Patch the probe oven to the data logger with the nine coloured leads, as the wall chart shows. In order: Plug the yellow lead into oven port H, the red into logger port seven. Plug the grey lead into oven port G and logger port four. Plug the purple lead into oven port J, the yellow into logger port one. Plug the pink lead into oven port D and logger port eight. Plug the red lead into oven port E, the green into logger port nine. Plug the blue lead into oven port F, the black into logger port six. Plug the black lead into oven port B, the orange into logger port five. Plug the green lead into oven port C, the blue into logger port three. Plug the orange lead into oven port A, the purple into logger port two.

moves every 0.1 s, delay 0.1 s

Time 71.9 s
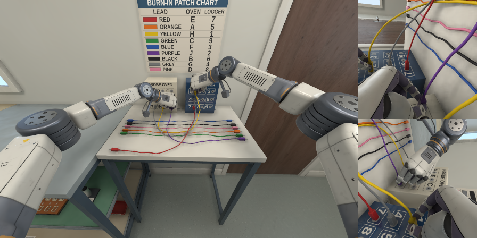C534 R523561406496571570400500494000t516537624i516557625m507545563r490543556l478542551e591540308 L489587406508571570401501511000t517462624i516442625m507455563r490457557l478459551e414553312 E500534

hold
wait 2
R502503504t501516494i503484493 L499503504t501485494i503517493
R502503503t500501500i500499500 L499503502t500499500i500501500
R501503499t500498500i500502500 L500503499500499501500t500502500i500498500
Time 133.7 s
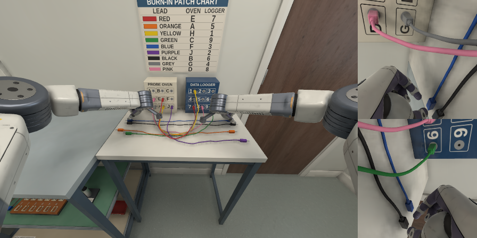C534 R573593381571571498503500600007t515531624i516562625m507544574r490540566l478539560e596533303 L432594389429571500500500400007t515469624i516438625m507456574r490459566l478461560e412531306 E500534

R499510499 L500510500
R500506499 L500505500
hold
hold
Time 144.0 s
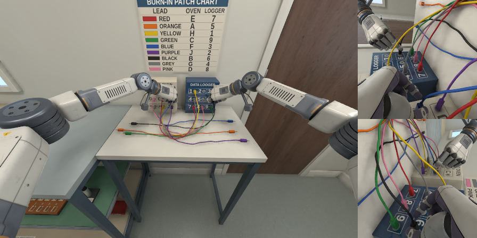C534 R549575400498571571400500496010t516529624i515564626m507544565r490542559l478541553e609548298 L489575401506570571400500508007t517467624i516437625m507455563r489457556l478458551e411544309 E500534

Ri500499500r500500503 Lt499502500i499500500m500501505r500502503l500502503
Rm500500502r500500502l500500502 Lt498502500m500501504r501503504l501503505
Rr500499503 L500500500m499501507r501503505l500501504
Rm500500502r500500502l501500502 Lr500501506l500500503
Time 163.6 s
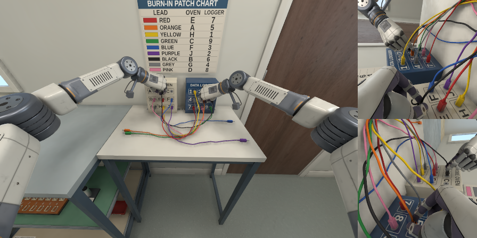C534 R536574404495571570400500493000t519538624i517555625m506544565r490542558l478541553e601548305 L477562404508571570401500511000t520462624i516445625m506455564r490458557l478459552e408541309 E500534

R503505515500499500500t497503499i500496499m500500502 L496504517t496493498m500500499
Rr500500501l501500501 Lt496494498i501506498m500501500
Rt496502500i500496499m500500502r500500502l501499502 Lm500501501r500500501l500500501
Rt495501500i499497499m500500502 Lm500501502r500500502
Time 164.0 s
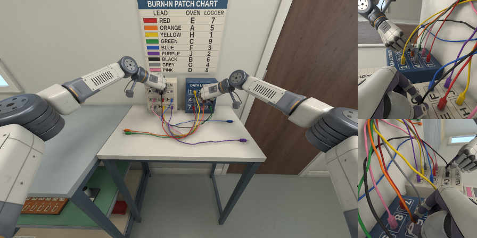C534 R536574405494571570400500491000t520538624i517556626m506544567r490541560l479540554e600549306 L477562406509571570401500513000t521462624i517446625m506456564r490458557l478459552e410542310 E500534

Rm500500502r500499502l500499502 Lm500500502l501501502
R503505512m500500502r500499502
R501503505t494500500m500500502l500500502 L499502507
R499501495m500500502r500500502 L500501501m500500501r500501501
R500500494i501495499m500500502 L501501500
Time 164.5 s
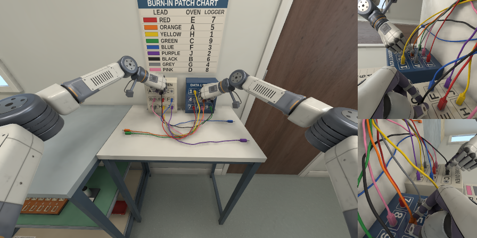C534 R536574405494571570400500492001t517536625i515559627m506544570r490540562l478539556e600549305 L477562405509571570401500513000t521462624i517445625m507456566r490458559l479460554e409541308 E500534

R500500496l501500501 Lt496493498i501507498
Rm500500501r500500501 L500500502500500500500t496491497i501508497m500500499r500500499
Lt497490497i502509497r499499498l500499499
Rm500500501 L500500502t497489497m500499498
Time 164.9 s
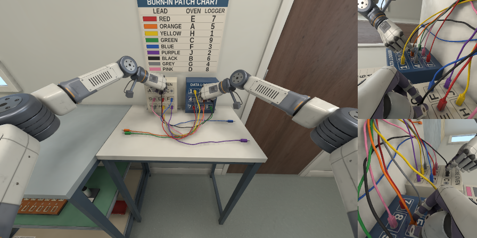C534 R536574403495571570400500492001t515535625i516559627m506544572r490541564l479540558e601548303 L477562403509571570401500512000t519463624i516446625m507456567r490459559l479460554e408541307 E500534

L500500500t497490497m500499498r500499498l500499498
Lm500500498r500499498
L501501501m500500498
hold
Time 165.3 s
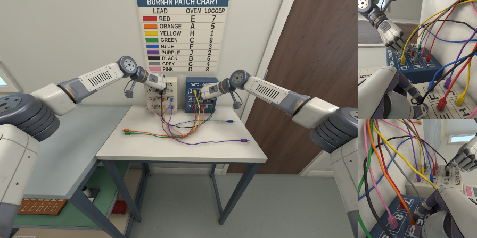C534 R536574403494571570400500492001t515535625i516559627m506544573r490541564l479540558e601548303 L477562403509571570401500512000t519463624i517446625m507455564r490457557l478459552e408541307 E500534

L500500500
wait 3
Rt500502499i500497499
Rt500501500i500499500 Lt497494498i500504498m500500502r500501502l500500501
Rt500499500i500501500 Lt497501500i499497500m500501505r500502506l500501503
Rt500496500i500503500 Lt496506500i498492500m500501506r500502508l500502504
Rt500494500i499506500 Lt496506500i498492500
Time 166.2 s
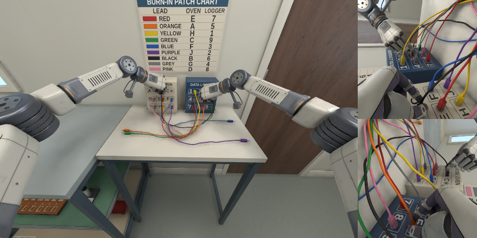C534 R536574403494571570400500492002t515535625i516559627m506544573r490541564l479540558e601548303 L477562403509571570401500512000t519463624i517445625m507455565r490458559l478459553e408541307 E500534

Rt500496500i499505499m500500501r500500501l500500501 Lt496506500r500501504l500500502
Rt500499500i500502499 Li500498500m500500502r500500502l501500502
Ri500499499r500500501 Lt500501500
R500498499 L500499499t501499500m500500502l500500502
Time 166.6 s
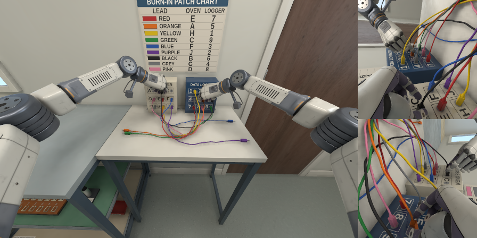C534 R536574403494571570400500492009t515530625i515564626m506544574r490541565l479539559e601548303 L477562403509571570401500512009t514470624i515437625m507456570r490460566l478460557e408541307 E500534

R500494495r500500501 L499495496m500500502l500500502
R501487490500502500500t500501499 L498489492500498500500m499500502
R501480486500508500500 L497484486500492500500m499500502
R501475484500515500500 L495483481500485500500m500500502
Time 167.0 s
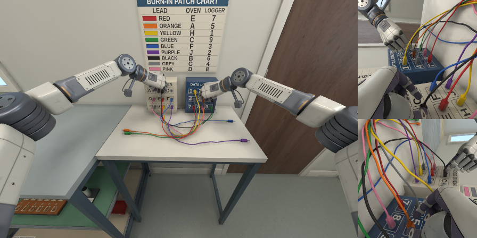C535 R536570400496571570400500494007t515531624i515563626m506544574r490541566l479539559e603547302 L476560401507571570401500510007t515469624i516437625m506456573r490460566l478460559e406540306 E500534

R501472485501519500500 L491486477500482500500
R503469487501520500500e504462485 L487492475500481500500e480469475
R508470488500520500500 L483501476500480500500
R514474489499520500500 L481508478500480500500
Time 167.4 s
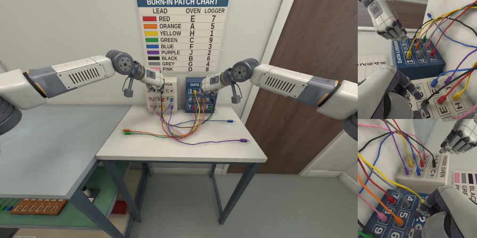C534 R538559395514570570402500519007t515531624i515563626m506544574r490541566l479539559e606535296 L471555392490571570401500485007t515469624i516437625m507456574r490460566l478460559e399530298 E500534

R522486491499521500500 L482514480500480499500
R529496494500521500500 L482516482500480499500
R532503495500520500500 L482517483499480500500
R532506496500520500500e507493490 L482516483499481500500
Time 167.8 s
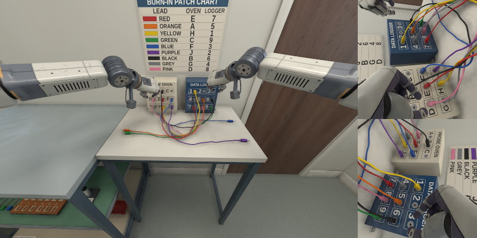C534 R548554391533571563411500546007t515531624i515563626m506544574r490541566l479540559e608526291 L463560384471570565409501459007t515469624i516437625m507456574r490460566l478460559e394522290 E500534

R531507496500520500500e505493491 L482517482500481500500
R530509497500520500500 L482517483500480500500
R528515497500520500500 L481517483500480500500
R525520498500520500500 L482516483499480500500e501497499
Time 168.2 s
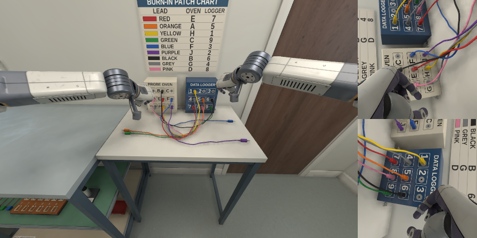C534 R562557389549571551427500569007t515531624i515563626m506544574r490541566l479540559e611523287 L455567377455571555423501436007t515469624i516437625m507456574r490460566l478460559e392521288 E500534

R518527499500520500500 L481517483499480500500e502497500
R511531500500520500500 L482518484500480500500e504498502
R505534501500520499500 L482520485500481500500
R503534501500520499500 L483521486499481501500
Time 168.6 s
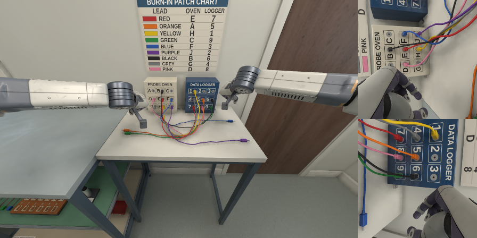C534 R569568388561571536449500586007t515531624i515563626m506544574r490541566l479540559e609525290 L447574369442571541443501418007t515469624i516437625m507456574r490460566l478460559e392520288 E500534

R503532502500519500500e480505519 L485520487499481501500
R504530501500520500500 L488521489500480501500
R503525501500520500500 L492519492500480500500
R502522502500520500500 L494516495500480500500
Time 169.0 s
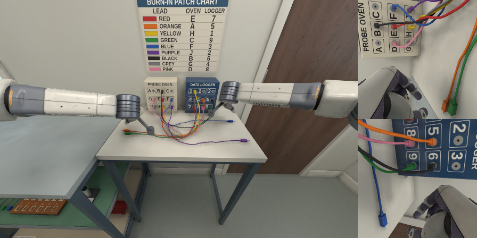C534 R571581388568571518475500597007t515531624i515563626m506544574r490541566l479540559e602528297 L441583364433571523467500406007t515469624i516437625m507456574r490460566l478460559e394522291 E500534

R501516503500519500500 L495512498500481500500
R501511502499518500500 L497509498500483500500e519501513
R500505501499511500500 L498505499500489500500
R500501500500504499500
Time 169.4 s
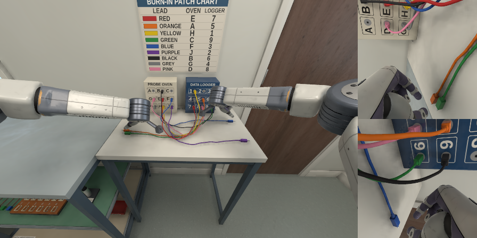C534 R571587388570571499501500600007t515531624i515563626m506544574r490541566l479540559e593531303 L439587362430571506492501400007t515469624i516437625m507456574r490460566l478460559e401523296 E500534

hold
hold
R500502501500500500500 L500501500
R501508502500503501500 L498508498499498501500
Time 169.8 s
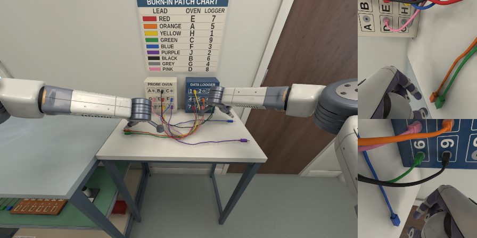C534 R571587388571570499502500600007t515531624i515563626m506544574r490541566l479540559e591532305 L439587362430571505493501400007t515469624i516437625m507456574r490460566l478460559e403523297 E500534

R502515502500505501500 L497515496499496501500
R502520502e495508505 L498520497
R501521501e496507504 L499520499
R500517500 L500516500
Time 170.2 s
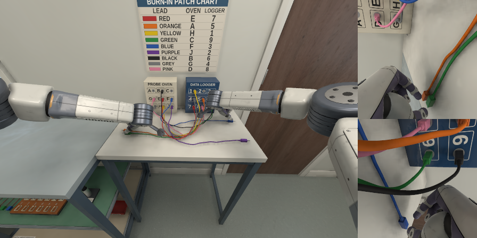C534 R572593388570571495506500600007t515531624i515563626m506544574r490541566l479540559e590534306 L438593360429570502497500400007t515469624i516437625m507456574r490460566l478460559e403525299 E500534

R500512500 L500512500
Li500500501
L499511500i500500501
R499502502
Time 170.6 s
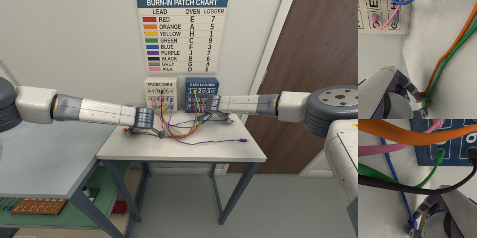C534 R572597389570571496506500600007t515531624i515562625m506544574r490541566l479540559e589536308 L438595361429570504497502400007t515469624i515438625m507456574r490460566l478460559e404527301 E500534

hold
Li500498501
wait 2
L496503500
L496495500i500498501
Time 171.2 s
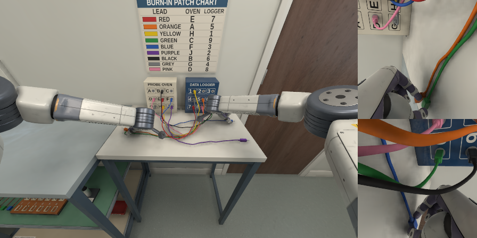C534 R572597389570571496506500600007t515531624i515563625m506544574r490541566l479540559e589536308 L439595361429570504497502400007t515469624i515439625m507456574r490460566l478460559e404527301 E500534

L496488501i500498500e498491495
L499483501
L501487500i500501499
hold
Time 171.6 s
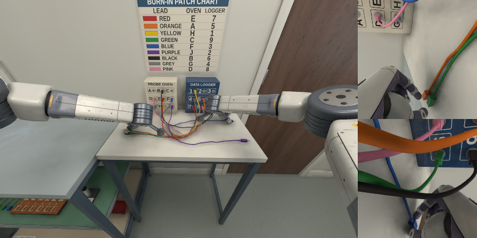C534 R572597388570571496506500600007t515531624i515562625m506544574r490541566l479540559e589536307 L438591361429570502497500400008t515469624i515437626m507456574r490460566l478460559e403524299 E500534

hold
hold
hold
L489506499t500502500i500497500
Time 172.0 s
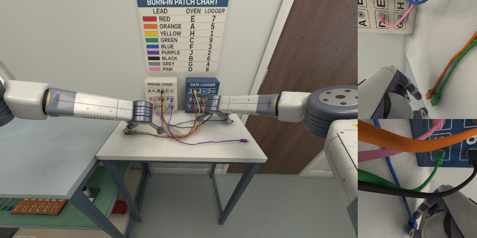C534 R572597388570571496506500600007t515531624i515562625m506544574r490541566l479540559e589536307 L438590361429570502497500400007t515469624i516438625m507456574r490460566l478460559e403524298 E500534

L479512498
L477516497t500502500
L484516498
L492513499
